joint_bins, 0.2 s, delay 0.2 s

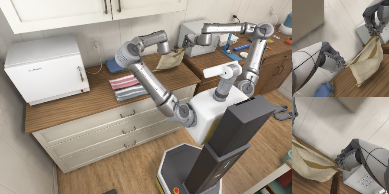R joints 130 72 -105 113 -116 58 -99, 644 -180 706, 45 0 -89, 89 -1 45, 0, tips 17 39 135, 26 54 136, 6 55 136, -11 51 131. L joints 129 60 -103 107 -114 41 -104, 642 26 706, 43 -18 -88, -82 34 -47, 0, tips 17 -44 135, 26 -58 137, 7 -57 137, -11 -52 132. Torso joints 539. Base. Camera -358 633 1375, 63 -31 -71, -42 -91 3

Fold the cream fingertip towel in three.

137 130 133 135 134 138 129 0 128 128 128 128 128 128 128 128 128 128 128 128 136 138 131 137 135 134 126 0 128 128 128 128 128 128 128 128 128 128 128 128 128 128 128 128
